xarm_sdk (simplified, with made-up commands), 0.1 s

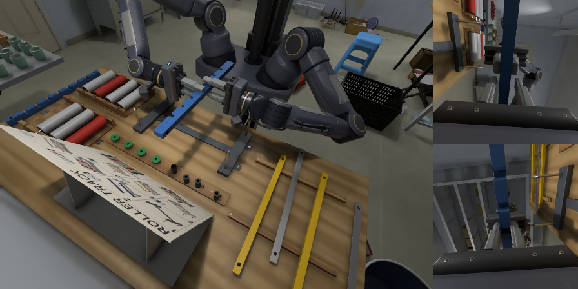R 457 8 1002, -3 100 0, -1 0 -100, 18. L 422 10 1004, 1 -100 1, -1 1 100, 36. Camera 878 279 1372, -57 -27 -77, -50 86 7
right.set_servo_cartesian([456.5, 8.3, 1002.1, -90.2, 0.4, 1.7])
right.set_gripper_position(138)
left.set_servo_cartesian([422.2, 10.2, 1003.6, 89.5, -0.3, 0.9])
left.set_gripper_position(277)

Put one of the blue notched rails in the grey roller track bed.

right.set_servo_cartesian([456.4, 8.3, 1003.0, -90.0, 0.4, 1.6])
right.set_gripper_position(4)
left.set_servo_cartesian([422.3, 12.4, 1004.0, 89.5, -0.3, 0.9])
